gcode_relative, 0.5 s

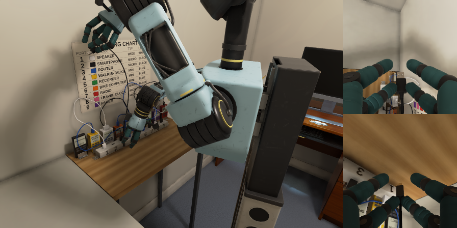R 424 -27 90, 36 17 -92, -42 91 0, 27, tips 19 -22 131, 19 22 131, -19 9 131, -19 -8 131. L 487 56 485, 49 46 -74, 87 -34 36, 17, tips 19 16 131, 19 -17 131, -19 -11 130, -19 16 131. Base. Camera 10 636 579, 29 -86 -42, -94 -34 5

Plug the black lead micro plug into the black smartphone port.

T1 G91 G1 X15.6 Y43.5 Z26.5 A0.1 B0.6 C-14.3 S27.5
T2 G91 G1 X16.2 Y43.6 Z-26.1 A-14.0 B0.2 C14.4 S17.0
